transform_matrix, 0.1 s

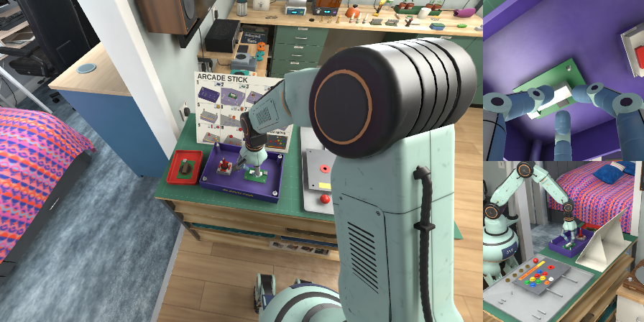R 427 229 54, 1 0 -100, 90 43 1, 25, tips 0 -20 146, 18 9 145, -18 10 146. Base. Camera 43 219 673, 56 7 -83, 13 -99 0
matrix: -0.433 0.902 0.010 0.427 0.902 0.433 0.000 0.229 -0.004 0.009 -1.000 0.054; gripper: 0.025; thumb: 0.000 -0.020 0.146; index: 0.018 0.009 0.145; middle: -0.018 0.010 0.146
base: 0.000 0.000 0.000

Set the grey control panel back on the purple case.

matrix: -0.433 0.902 0.008 0.427 0.902 0.433 0.000 0.229 -0.004 0.007 -1.000 0.074; gripper: 0.028; thumb: 0.000 -0.022 0.147; index: 0.019 0.010 0.146; middle: -0.019 0.011 0.147
